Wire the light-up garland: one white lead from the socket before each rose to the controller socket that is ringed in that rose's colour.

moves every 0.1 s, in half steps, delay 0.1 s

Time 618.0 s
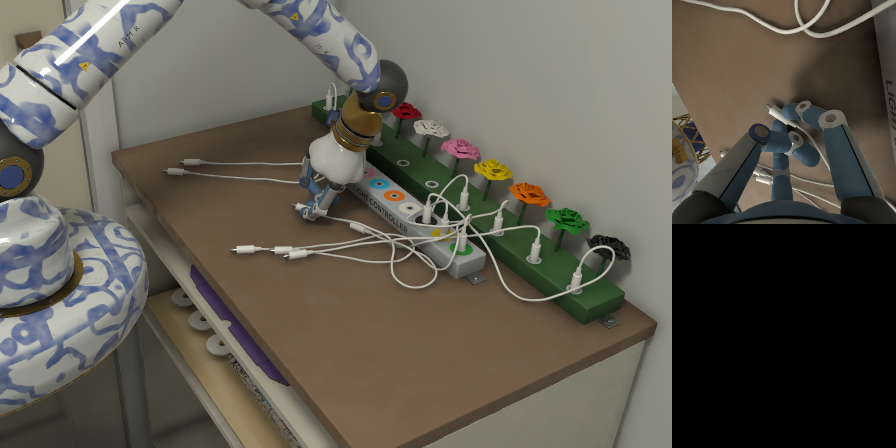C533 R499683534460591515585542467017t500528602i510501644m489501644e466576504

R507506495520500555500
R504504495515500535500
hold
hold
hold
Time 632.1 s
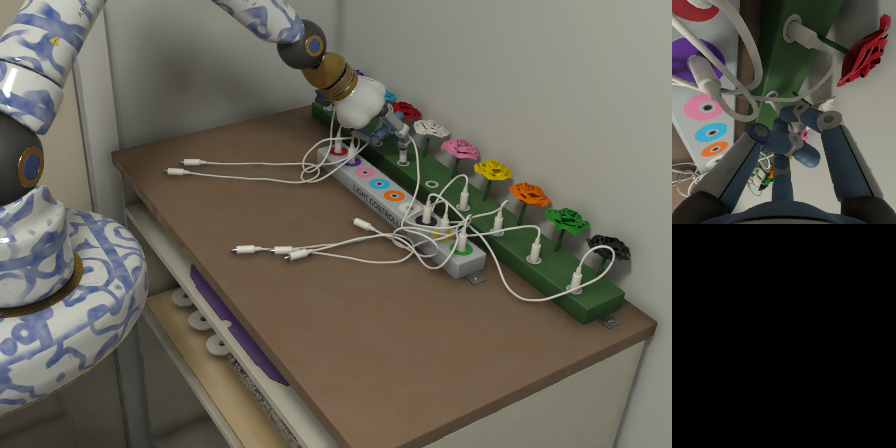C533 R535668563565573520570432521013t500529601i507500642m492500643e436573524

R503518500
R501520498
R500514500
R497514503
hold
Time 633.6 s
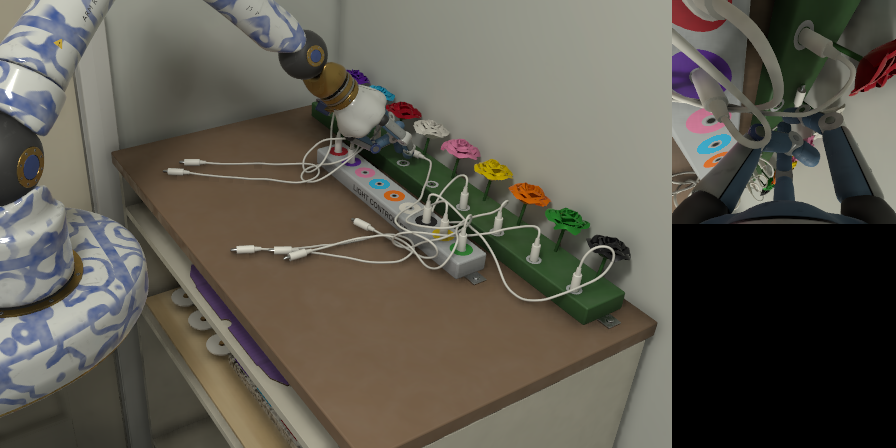C533 R536672563565574520570432521020t500529602i509505644m486508646e437575525

hold
Rt500500501
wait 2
R493478492497498503500
R488456483491496508500
R493442458478490521500
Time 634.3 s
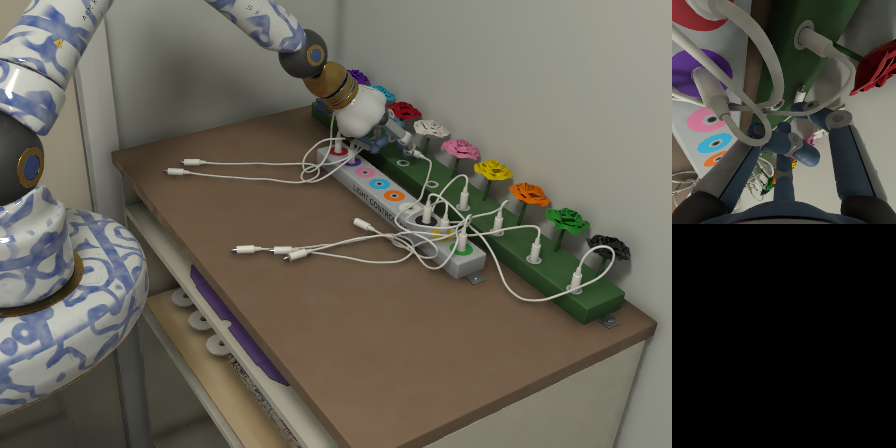C533 R535671563564574520571433522026t500529602i515509646m486508646e437573524

R505444437464484535500
R518458424458480546500
R525478422456476552500
R528504425459474554500
R527526429464474554500
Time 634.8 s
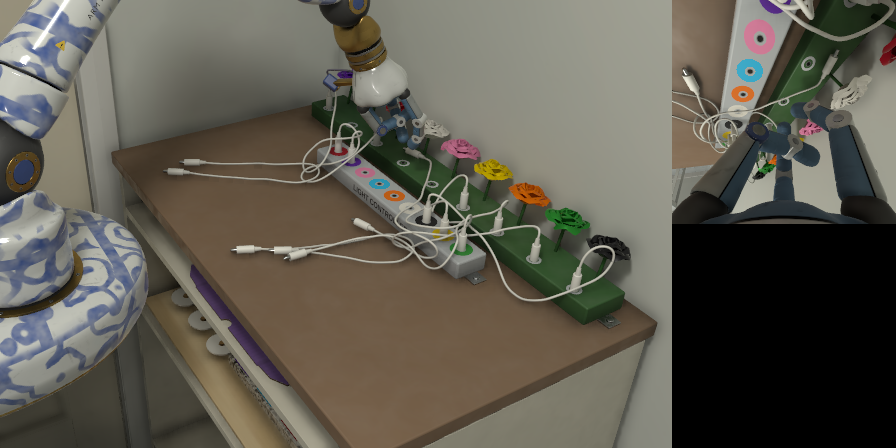C533 R535660549541591505581462545026t500529602i515509646m486508646e448567511

R519540451477482538500
R510542475489492520500
R502526491
R500510497
hold
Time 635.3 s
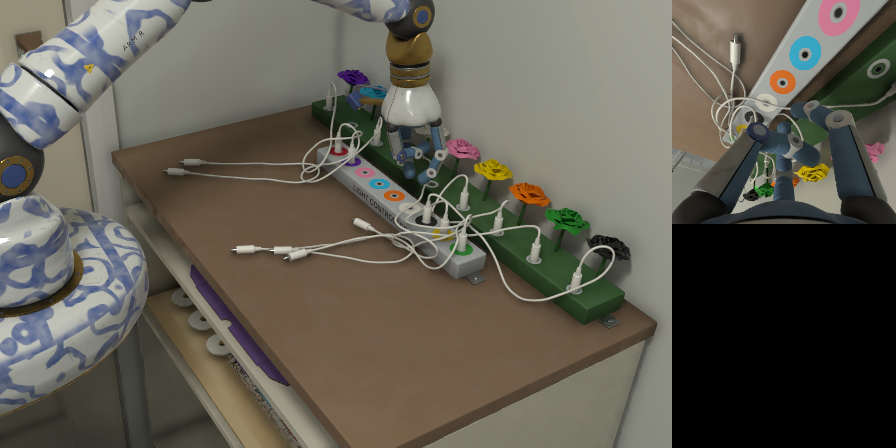C533 R539668536509599488578500562026t500529602i515509646m486508646e464579509

hold
R503506503
R506512505
R511520506498498499500
R511522506
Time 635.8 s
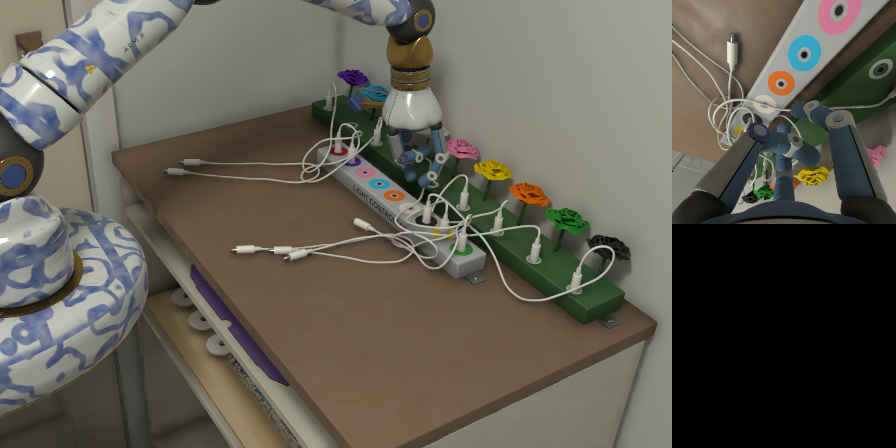C533 R539670536510599488578500562026t500529602i515509646m486508646e465581509

R511526506
R509528505
R506530502
R503528500
R501522498
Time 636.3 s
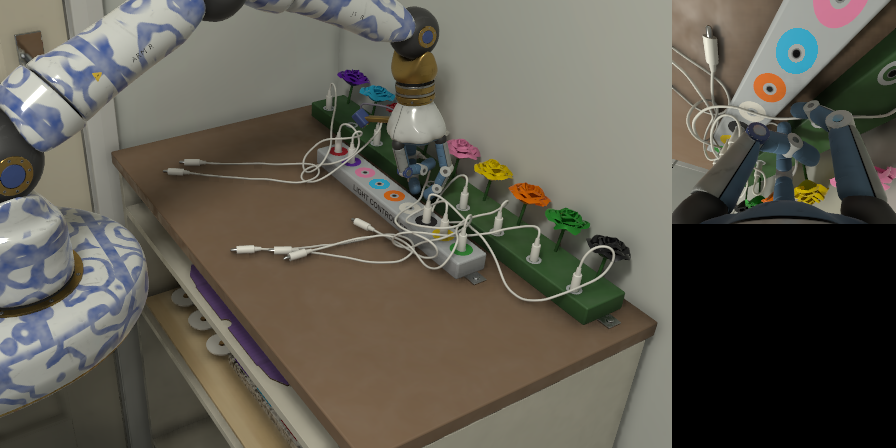C533 R542677538510599487578500563026t500529602i515509646m486508646e467586511

R501516498
hold
hold
hold
hold
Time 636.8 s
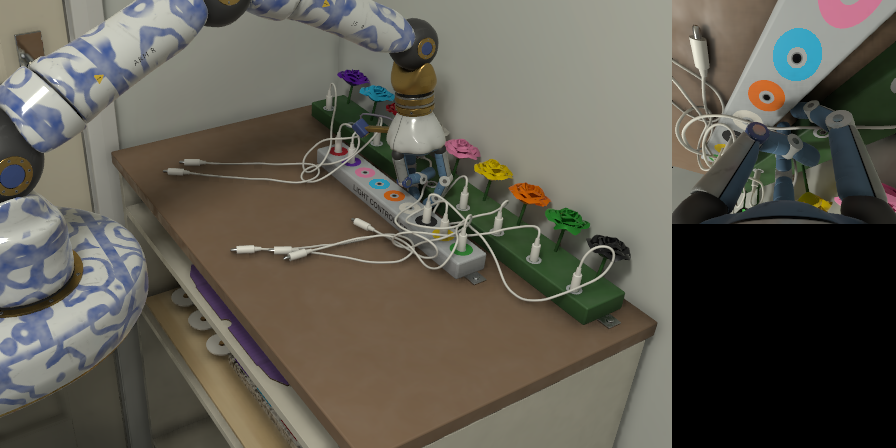C533 R542680538510599488578500563026t500529602i515509646m486508646e468588511

Ri492495500m509495499
Ri482489489m519490488
Ri481489488m519490488
Ri486492489m512493490
hold
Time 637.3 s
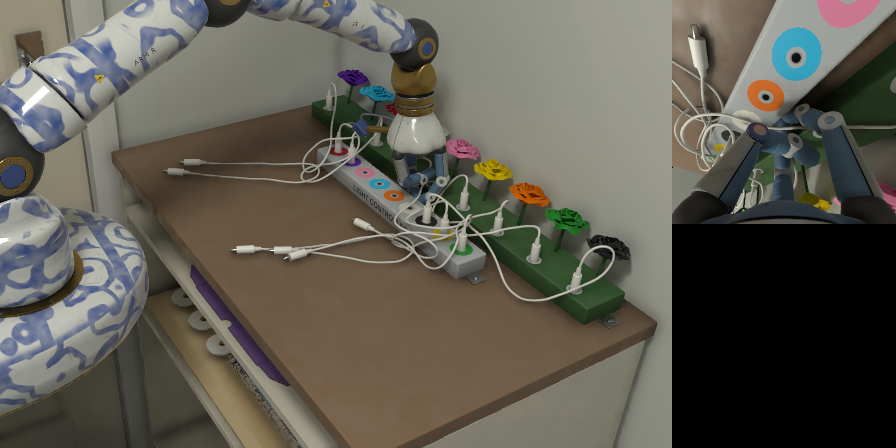C533 R542680538510599488578500563011t500529602i506501642m495500641e468588511

hold
hold
Rt500500499
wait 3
R498480499t500500501
R500458500
R497436500
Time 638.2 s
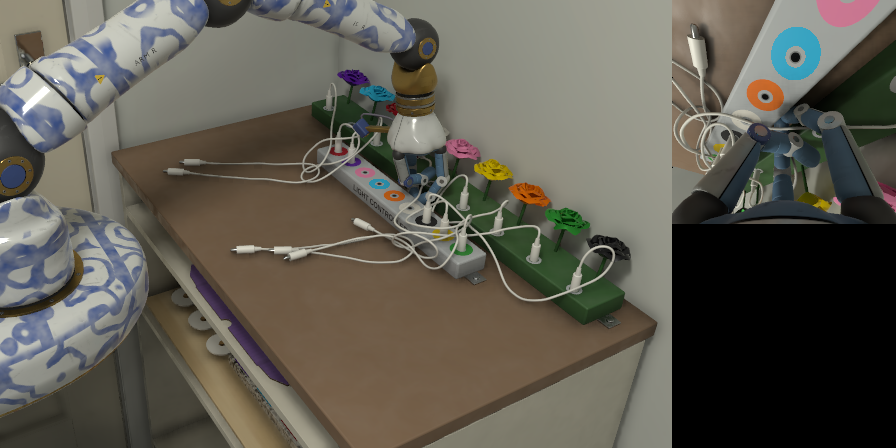C533 R542680538510599488578500563010t500529601i506501642m495500641e468588511

R496424499
R494418501
R491416498t500500499m511499494
R484418495
R476422491
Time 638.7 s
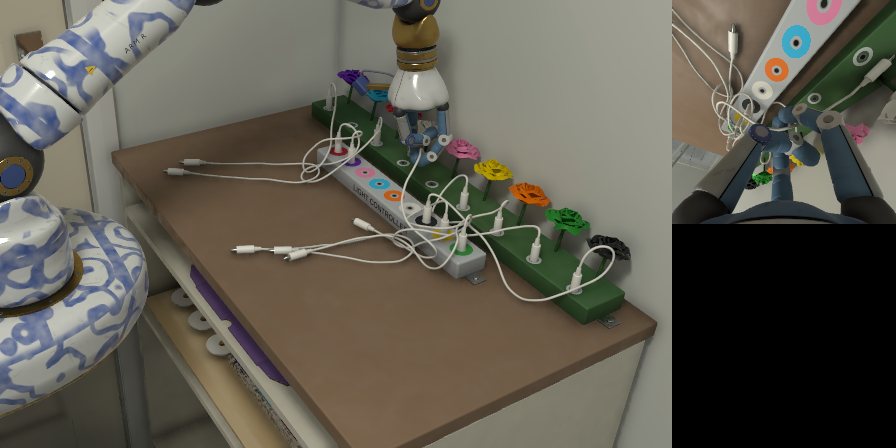C533 R541662538510599488578499563011t500529602i506499641m495498640e464579508

R460434489
R444448486e449444490
R430466482t500500501
R423482481
R420496481
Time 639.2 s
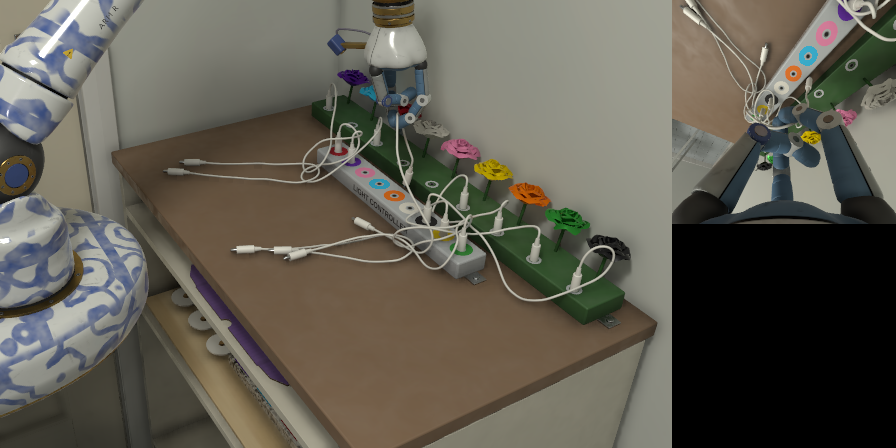C533 R529645535511599488578499563011t500529602i506499641m495498640e453565504

R419502483
R419506486
R420508487t500500499
R436508490
R457506493
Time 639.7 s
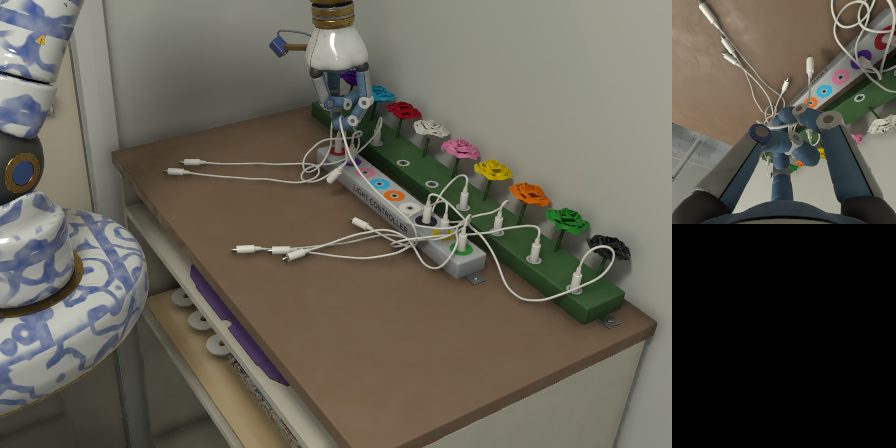C533 R508645531511599488578499563011t500529602i506499641m495498640e438552498

R480504496
R493502499
Rt500500501
hold
hold
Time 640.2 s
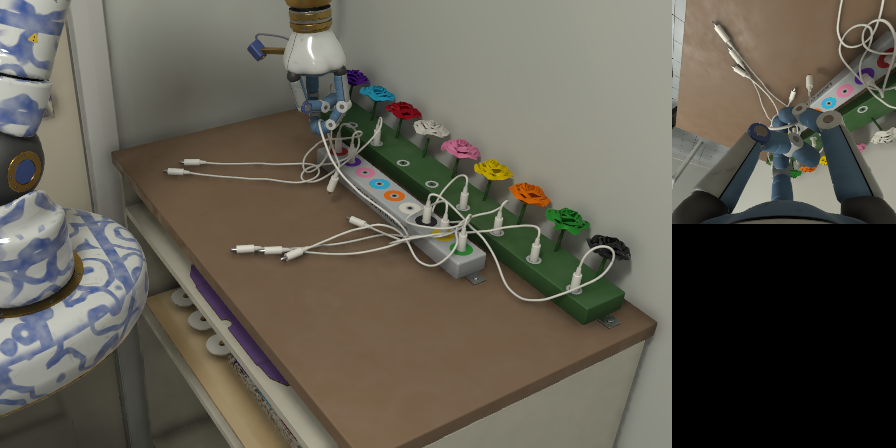C533 R502646530510599488578500563011t500529602i506499641m495498640e434550496

hold
hold
Rt500500499
hold
hold
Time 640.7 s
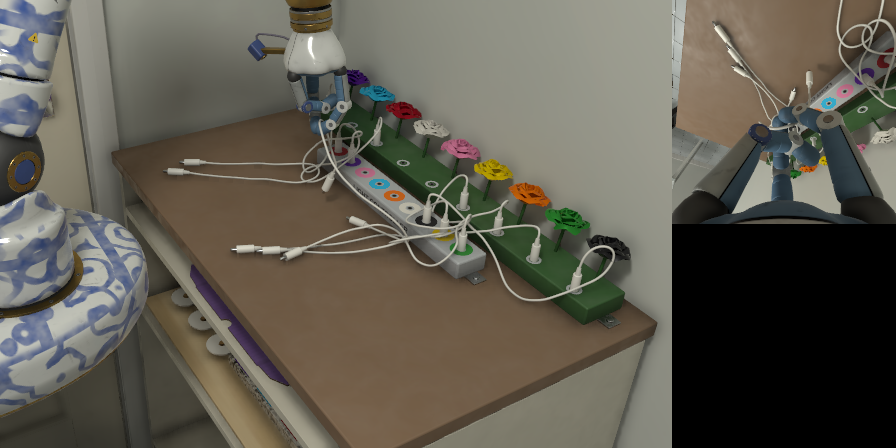C533 R502646530510599488578500563011t500529602i506499641m495498640e434550496

hold
hold
Rt500500501
hold
R493502499
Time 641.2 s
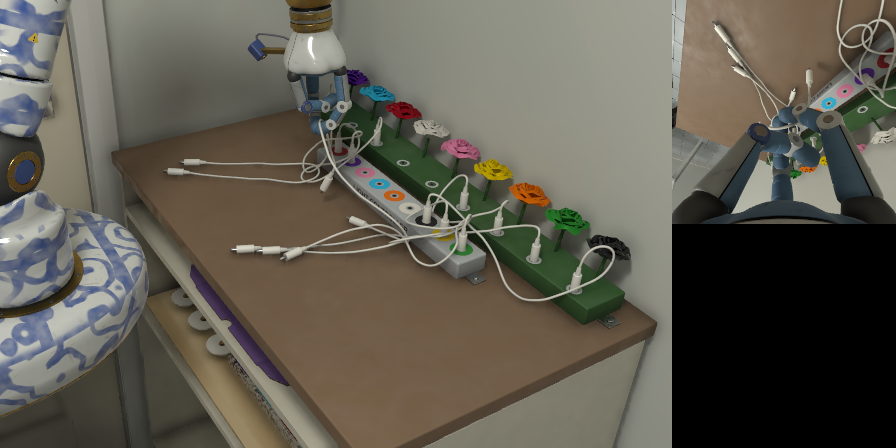C533 R502646530510599488578500563011t500529602i506499641m495498640e434550496

R482506501
R468514502
R453524503t500500499
R450534501
R456544500
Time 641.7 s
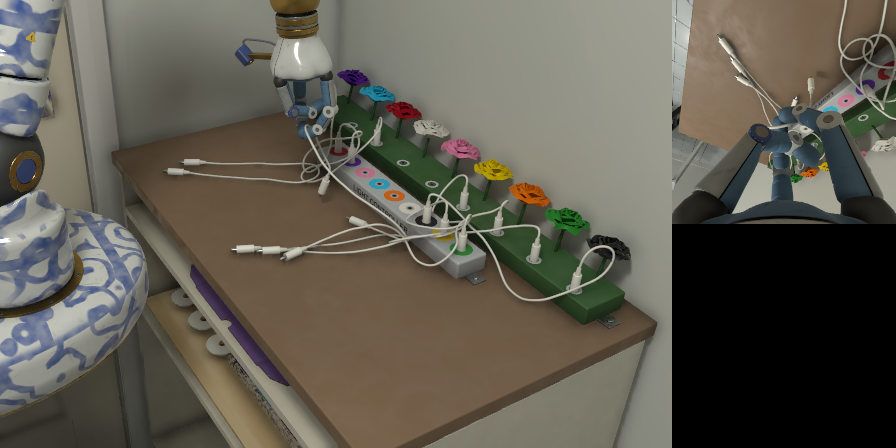C533 R498648530510599488578500563011t500529602i506499641m495498640e432549495

R470552496
R488558493
R504558485t500500501
R515558479
R520556475
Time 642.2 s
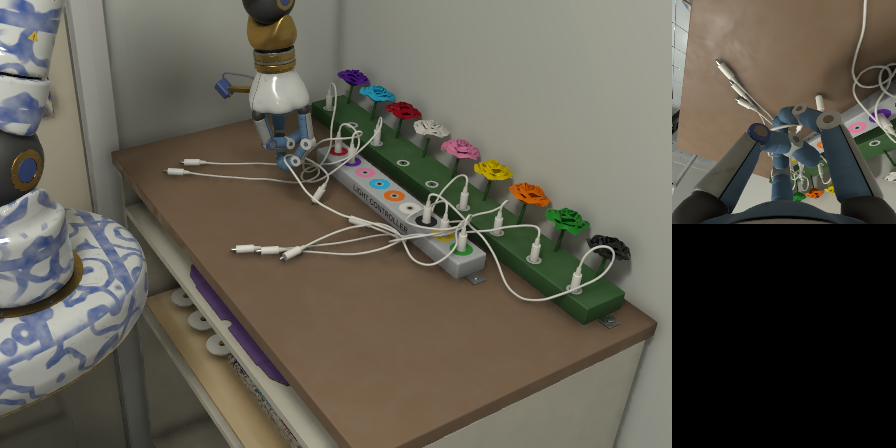C533 R490663529510599487578500563011t500529602i506499641m495498640e432551498

R524554473
R525546476
R521532484500500500500t500500499
R514520489
hold
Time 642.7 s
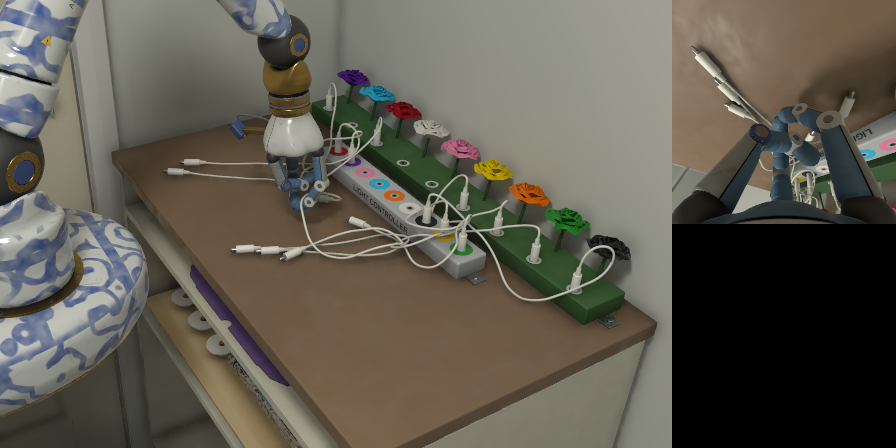C533 R496676523510599487578500563011t500529602i506499641m495498640e439556502

hold
hold
Rt500500501
hold
hold
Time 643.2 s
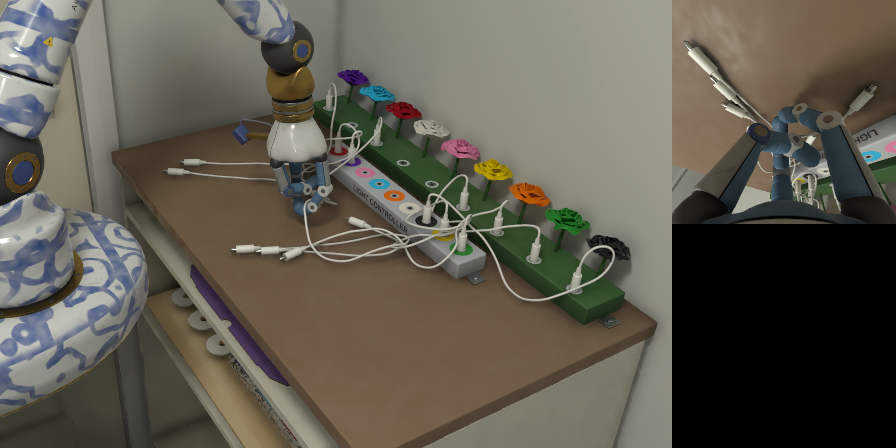C533 R496677522510599487578500563011t500529602i506499641m495498640e440556502

hold
Ri491500496m508501497
Rt500500499i513512505m487513506
hold
Ri520514508m481514509
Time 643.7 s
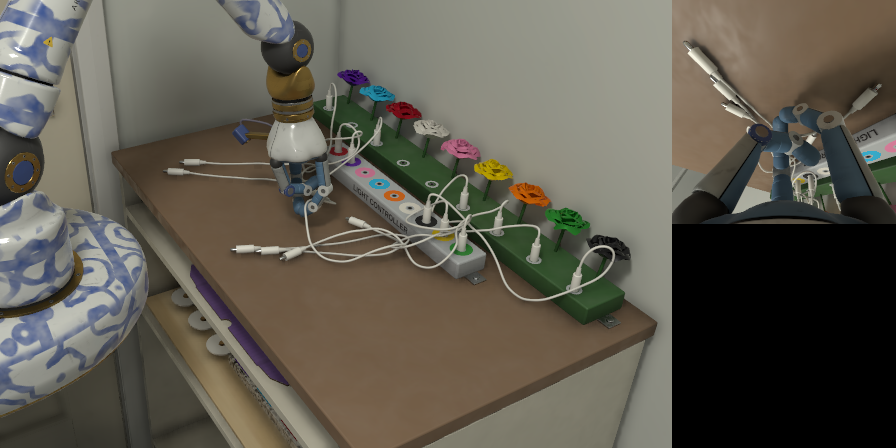C533 R496677522510599487578500563012t500529602i507501642m494500641e440556502

Ri521513506m479513506
Ri522513505m478513505
Rt500500501i522513502m478513502
Ri523513500m477513500
Ri523513498m477513498
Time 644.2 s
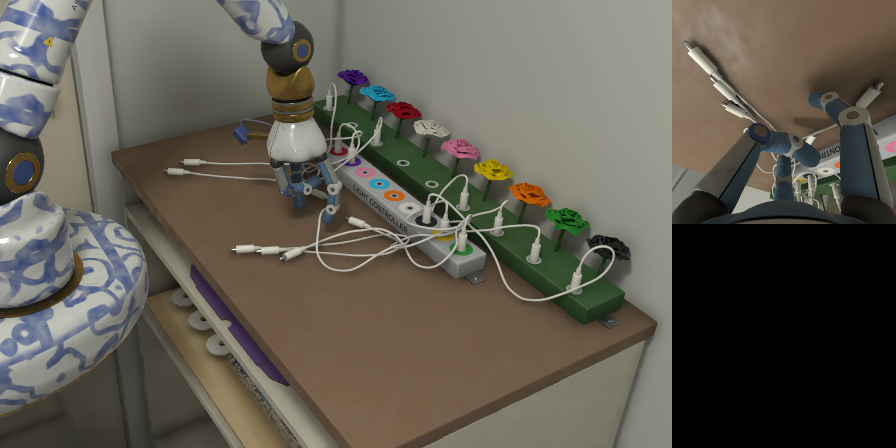C533 R496677522510599487578500563062t500529602i539522651m462522651e440556502

Ri519512496m480512496
Ri515509496m484509496
Ri511507497m488507497
Ri508504498m492505498
R500498500t500499499
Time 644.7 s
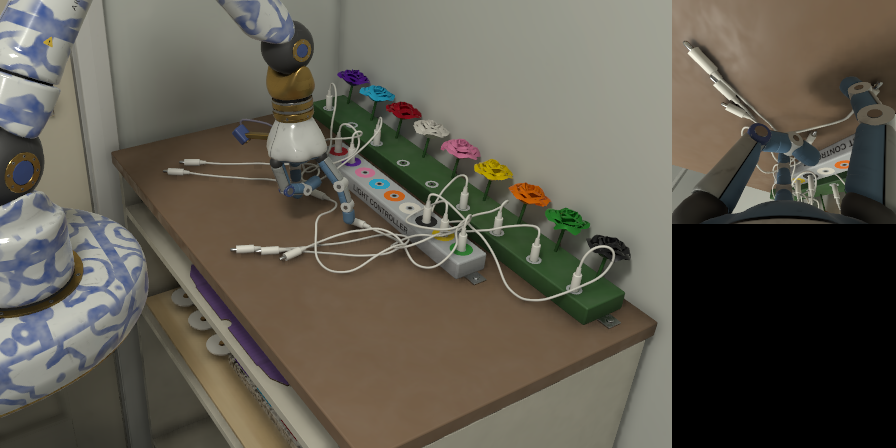C533 R496677522510599487578500563106t500529603i567539648m434538648e440556502

R500486500t500499498
R500470500
R500454500
R501448498
R501466498
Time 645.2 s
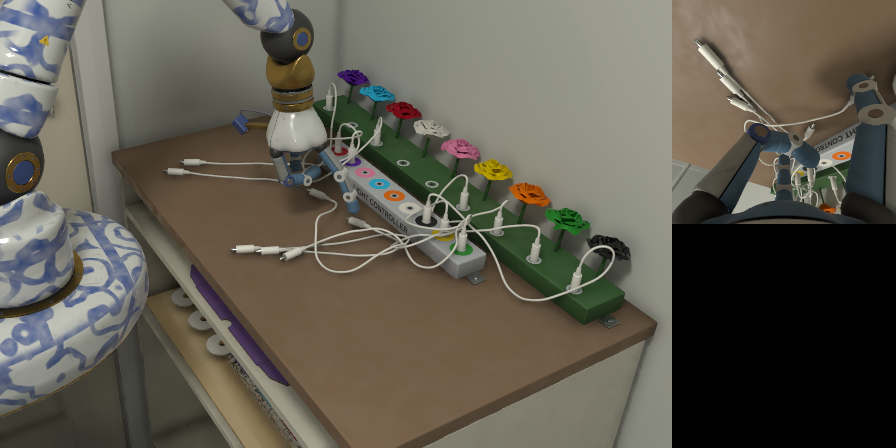C533 R496671522510599488578500562111t500528601i571541647m430541647e438554500

R500488500t500500501
hold
Rt500501502
Rt500500501i496498500m503498500
Rt500500497i488493503m512493503
